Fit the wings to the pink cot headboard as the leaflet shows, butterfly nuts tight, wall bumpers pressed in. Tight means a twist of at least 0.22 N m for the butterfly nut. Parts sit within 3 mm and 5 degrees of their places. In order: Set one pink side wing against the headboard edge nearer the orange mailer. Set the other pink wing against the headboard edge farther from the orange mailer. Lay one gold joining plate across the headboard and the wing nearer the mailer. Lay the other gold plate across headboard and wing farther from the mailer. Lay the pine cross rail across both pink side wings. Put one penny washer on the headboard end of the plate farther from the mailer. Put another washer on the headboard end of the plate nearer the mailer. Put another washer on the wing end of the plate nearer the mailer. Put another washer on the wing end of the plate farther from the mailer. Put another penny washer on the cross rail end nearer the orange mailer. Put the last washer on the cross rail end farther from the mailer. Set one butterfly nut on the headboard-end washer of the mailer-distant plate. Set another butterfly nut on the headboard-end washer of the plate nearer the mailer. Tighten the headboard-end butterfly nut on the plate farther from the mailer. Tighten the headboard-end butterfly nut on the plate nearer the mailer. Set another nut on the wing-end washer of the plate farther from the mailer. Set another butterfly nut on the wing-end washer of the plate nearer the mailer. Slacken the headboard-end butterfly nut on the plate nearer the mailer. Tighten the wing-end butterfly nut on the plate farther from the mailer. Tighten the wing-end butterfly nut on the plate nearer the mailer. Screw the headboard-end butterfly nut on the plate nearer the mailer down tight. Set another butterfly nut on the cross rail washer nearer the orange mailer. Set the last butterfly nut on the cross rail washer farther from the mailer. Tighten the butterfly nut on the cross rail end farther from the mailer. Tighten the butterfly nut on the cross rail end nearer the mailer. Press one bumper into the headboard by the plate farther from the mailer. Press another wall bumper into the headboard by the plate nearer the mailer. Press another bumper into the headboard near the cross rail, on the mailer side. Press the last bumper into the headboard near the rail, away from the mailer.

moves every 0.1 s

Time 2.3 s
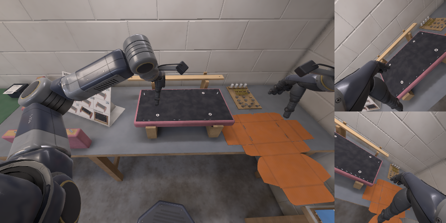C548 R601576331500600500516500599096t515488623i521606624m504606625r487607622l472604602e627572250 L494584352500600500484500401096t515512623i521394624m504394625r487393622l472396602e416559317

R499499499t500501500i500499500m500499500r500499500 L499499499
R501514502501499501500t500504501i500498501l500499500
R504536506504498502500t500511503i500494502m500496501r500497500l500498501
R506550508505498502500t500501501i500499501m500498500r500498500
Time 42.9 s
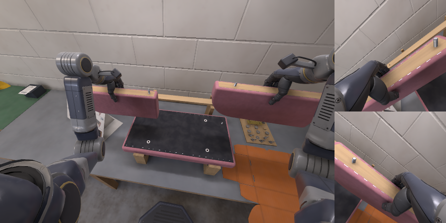C549 R597577339500600500516500599048t515515624i520578625m504578625r488578622l472577609e604592278 L443595364500600499484499401048t516486625i520423625m505423625r488423622l472424609e428610301

Rt502556473r500492498l501496500
hold
hold
hold
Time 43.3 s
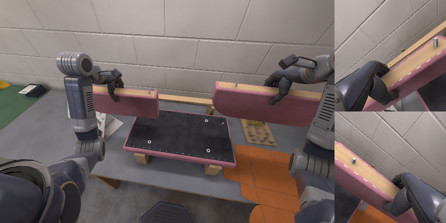C549 R597576339500600500516500599048t515515624i520578625m504578625r487578621l472577609e605592278 L444596364501600499484499401048t516486625i520423625m505423625r488423622l472424609e430610300

hold
hold
hold
hold
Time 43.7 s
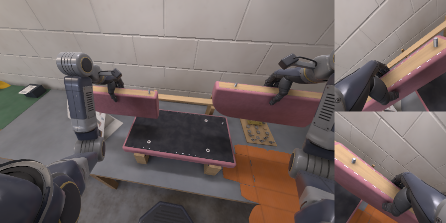C549 R597576339500600500516500599048t515515624i520578625m504578625r487578621l472577609e605592278 L444595364500600499484499401048t516486625i520423625m505423625r488423622l472424609e429610301

hold
hold
R500497497500501500500 L499496497500501500500
R500502496500506500500 L498494496500508500500
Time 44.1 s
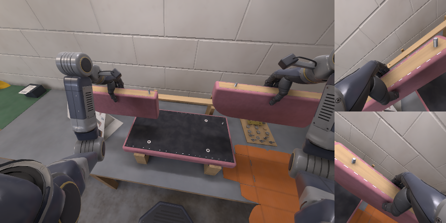C549 R597577339500600500518500598048t515515624i520578625m504578625r487578621l472577609e605592278 L444595364501600499481499402048t516486625i520423625m505423625r488423622l472424609e429610301

R501507495500512500500 L496493494500515500500t502443474r500509498
R502509494500514500500e501508493 L494493494501517500500
R501509494500514499500e503506491 L494493494501517500500e487495500
R502509494500515500500e503505492 L496493493500518500500e482492499
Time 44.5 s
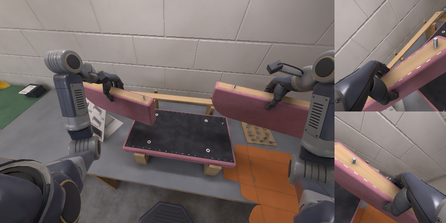C549 R598583338500600500538500592048t515515624i520578625m504578625r487578621l472577609e605596275 L442594362500600500456500410048t516486625i520423625m505423625r487423622l472424609e426608300

R502509494500515500500e504504492 L496493493500518500500e481491499
R502509494500515500500e505502492 L495492494500518500500e481490499
R502509494500514500500e507500492 L495492494500518500500e481489499
R503509494500514500500e509497491 L496493494500518500500e482488499
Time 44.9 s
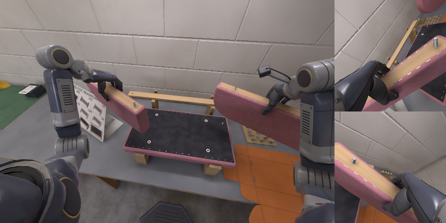C549 R600589336499600500558500581048t514515624i519578625m504578625r487578621l472577609e607597271 L440593360500600499433500426048t516486625i520423625m505423625r487423622l472424609e417604299

R502509494500514500500e510495491 L496493494500517500500e483488499
R502509494500515500500e511492492 L495493494500517500500e484487499
R502509494500515500500e513489493 L495493493500518500500e484486500
R502508495500514500500t502556473r501492499e513486493 L496493493500518499500e485485500
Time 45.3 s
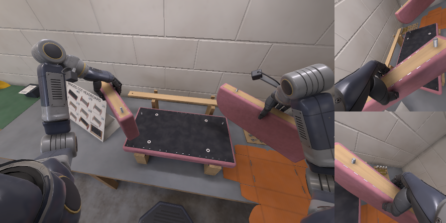C549 R600595335499600500575500566048t515515624i519578625m504578625r487578621l472577609e612595266 L438591358500600499415500447048t516486625i520423625m505423625r487423622l472424609e410598299

R502508495499514500500e512484494 L496493494500518499500e485484501
R503509494500515500500e512483495 L496493494500518500500e487483501
R503510494500515500500e511482496 L496493493500517500500e488483501
R503509494500514500500e510481498 L496492493500517500500e489482502
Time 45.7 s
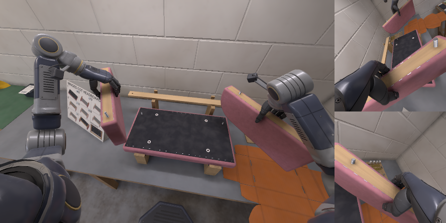C549 R602601333499600500588500548048t514515624i519578625m504578625r487578622l472577609e617588263 L436590357500600499404500472048t516486625i520423625m505423625r487423622l472424609e404592298

R502509494500514500500e509480500 L496492494500518500500e490481503
R502509494500515500500e507480502 L496493494500518500500e491480503
R502508495500515500500e505481503 L496494494500518500500e490478501
R503509495500515501500e504482504 L495495494500517500500e489476499
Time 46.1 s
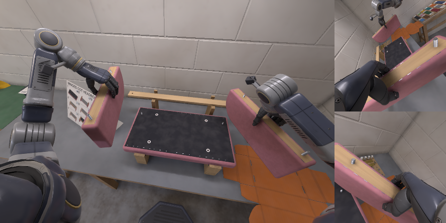C549 R603607331499600501596501527048t514515624i519578625m504578625r487578622l472577609e620580263 L435589355500600499400500500048t516486625i520423625m505423625r487423622l472424609e399583298

R503509494500514500500e503483505 L495497494500517500500e490476498
R503509494500514500500e502484506 L497507494500514500500e491482496
R502509494500514500500t503556474l500496500e500486507 L499520495500510500500e491491492
R502511495500514500500e499492507 L499530496e491498489
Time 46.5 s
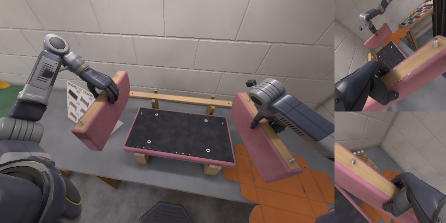C549 R604613330499600501600501505048t514515624i519578625m504578625r487578622l472578609e621574264 L433596354500600498402500519048t515486625i520423625m505423625r487423622l472424609e394576296

R502513495500513500500e498496507 L499536497e491500488
R501518495499512501500e498498505 L500539498e495507490
R501522495500509501500e499497504 L500538498e501514494
R503526496500505502500e501495500 L500538497e503518494
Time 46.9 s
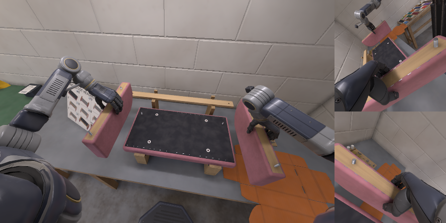C549 R605623329498600501599502489048t512515624i519578625m504578625r488578622l472577609e621573266 L433615354500600498402500519048t515486625i520423625m505423625r487423622l472424609e392580291

R505528497500502504500e503493497 L500538497500500499500e505519495
R505529497501500506500e503496495 L496537498500500495500e507520497
R505530497501500506500e502505493 L492537499500500491500e508519498
R504528497501500505500t510556474m500482495e500512495 L490537499499500489500e510517501
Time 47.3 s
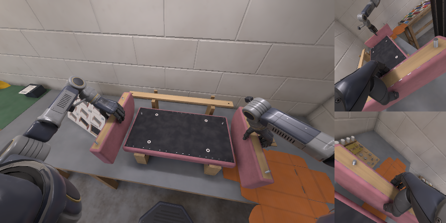C549 R606638328490599502599510488048t511515624i519578625m504578625r488578622l472577609e622573263 L431634354510600497402510518048t515486625i520423625m505423625r487423622l472424609e394590288

R502526498501500505500e498514496 L490536500499500489500e512514506
R500525498501500504500e497514498 L493533499499500492500e512511508
R499524498500500503500e496514500 L498530498500500494500e510508508
R499522498500500502500e494518500 L501528497500500496500
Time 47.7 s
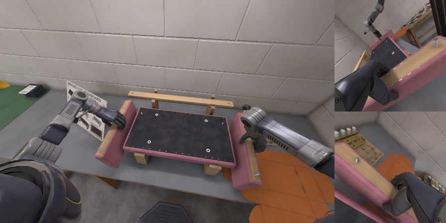C549 R606651328484599503598516488048t515515624i519579625m504578625r488577622l472575609e621580261 L429650354522598495404522518048t515486625i520423625m505423625r487423622l472424609e399595289

R498519498r500493499l501497500e494517500 L501525497500500497500
R498510498501500501500e496509501 L501513497
Rt505556474e499501502 L500501498
R501496498
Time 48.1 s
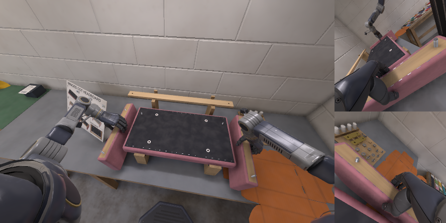C549 R606656328484599503598517488048t515515624i519579625m504578625r487576622l472574609e620585260 L430657354523597495405524518048t515486625i520423625m505423625r487423622l472424609e402597291

hold
Rt503556473r501492499 L500495498
Lt501443474i500531491m500517495l500504500
R500496499 L500495499
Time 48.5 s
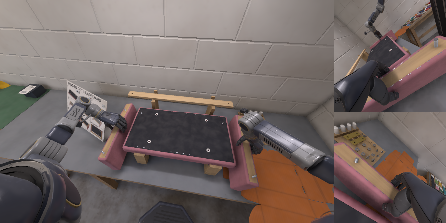C549 R606656329484599503598517488048t514515624i519579625m504578625r488577622l472575609e620585260 L430656354523597495405524518048t515486625i520423625m504423625r487423622l472424609e402597291

hold
R500496499 L500495498
hold
Rt503556474l501498500
hold
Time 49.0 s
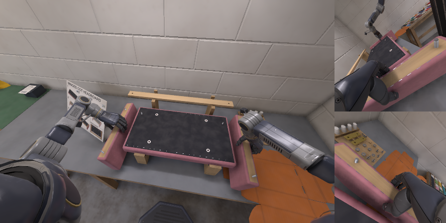C549 R606656329484599503598517488048t514515624i519579625m504578625r488577622l472575609e620585260 L430656354523597495405524518048t514486624i520423625m504423625r487423622l472424609e402597291

R500499498500498501500 L500499498
R500503498500495501500 L500504499499500500500
R499505498501495500500 L500506499
R499504499501497500500 L500505499
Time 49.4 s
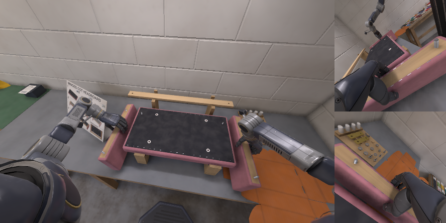C549 R605658329483599503598517493048t512515624i519579625m504578625r488577622l472576609e620585260 L430659354523597494404524518048t514486624i520423625m504423625r487423622l472424609e403598293

R499502499 L500504498500499499500
R500501498 L501503498
R500501497 L501501498500500500500
hold
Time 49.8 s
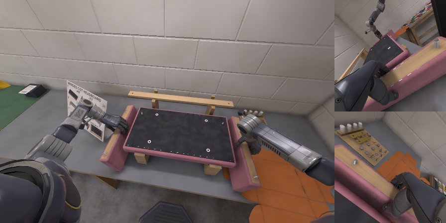C549 R605660329483599503598517494048t512515624i519579625m504578625r488577622l473576609e620586260 L430661354524597494405524517048t514486624i520423625m504423625r487423622l472424609e405598294

hold
R500501498t503556474m501483495 L500497500
L500495500
L501497500
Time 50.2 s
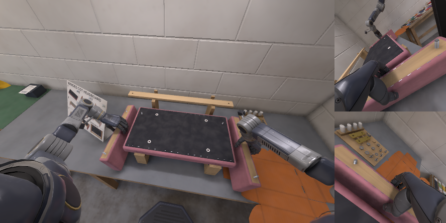C549 R605659330483599503598517494048t512515624i519578625m504578625r488577622l473576609e620586260 L430661355523597494404524517048t514486624i520423625m504423625r487423622l472424609e405598294

L501499499
hold
hold
R500504498t499532492i501483497m500491498r500496499l500499500 L501502499t500468492i500516497m500509498r501504499l500502500
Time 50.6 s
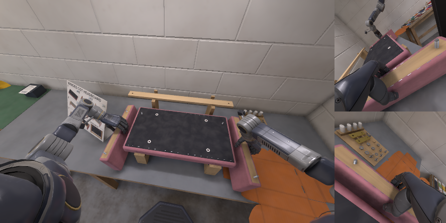C549 R605660330483599503598517494048t512515624i519578625m504578625r488577622l473576609e619586261 L430661355523597494404524517048t514486624i520423625m504423625r487423622l472424609e405598295

Rt500501500i500499500m500499500r500499500l499500500 Lt501500500i500501500m500501500r500501500l500501500
Rt500499500i500502500m500502500r500502500l500502500 Lt500501500i500499500m500499500r500499500l500498500
Rt500498499i499503500m500503500r500503500l500503500 Lt500502500i500497500m500497500r500497500l500497500
Rt499499499i500505500m500505500r500505500l500505500 Lt499502499i500496500m500496500r500496500l500496500
